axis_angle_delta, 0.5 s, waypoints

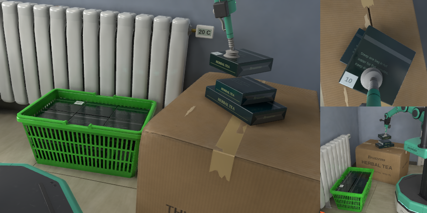R 727 -29 572, 32 -11 -94, 42 -87 24, 0. Camera 103 -576 758, 53 75 -40, 83 -55 7

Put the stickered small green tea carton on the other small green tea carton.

position: 1.9 -1.9 -3.0; rotation: 0.19 0.67 -0.71 3.0
